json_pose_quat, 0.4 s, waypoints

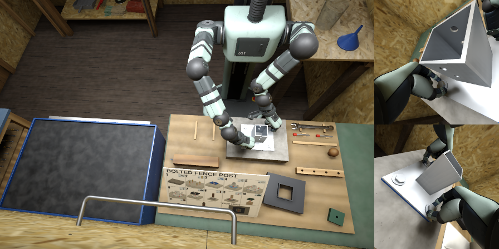R 553 4 93, 0 -1 -100, 4 100 -1, 4, tips 14 27 104, 13 52 105, 5 36 59, -8 34 52. L 459 125 93, 0 -1 -100, -58 -81 1, 8, tips 12 -24 105, 13 -53 106, 5 -36 62, -8 -34 56. Base. Camera 889 -161 1136, -38 -12 -92, -10 99 -9
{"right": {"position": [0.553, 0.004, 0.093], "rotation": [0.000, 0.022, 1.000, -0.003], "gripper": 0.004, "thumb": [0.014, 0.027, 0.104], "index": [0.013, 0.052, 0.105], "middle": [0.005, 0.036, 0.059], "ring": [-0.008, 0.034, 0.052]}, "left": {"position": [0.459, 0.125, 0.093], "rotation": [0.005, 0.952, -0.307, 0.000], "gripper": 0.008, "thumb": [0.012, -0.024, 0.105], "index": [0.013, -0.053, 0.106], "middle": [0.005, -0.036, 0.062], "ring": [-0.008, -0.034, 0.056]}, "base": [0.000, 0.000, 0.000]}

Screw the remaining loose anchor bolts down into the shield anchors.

{"right": {"position": [0.552, 0.004, 0.093], "rotation": [0.002, 0.390, 0.921, -0.004], "gripper": 0.000, "thumb": [0.014, 0.043, 0.099], "index": [0.015, 0.038, 0.100], "middle": [0.005, 0.036, 0.054], "ring": [-0.008, 0.034, 0.049]}, "left": {"position": [0.458, 0.126, 0.093], "rotation": [0.002, 0.771, -0.637, -0.002], "gripper": 0.000, "thumb": [0.013, -0.037, 0.100], "index": [0.015, -0.043, 0.102], "middle": [0.005, -0.036, 0.058], "ring": [-0.008, -0.034, 0.052]}}
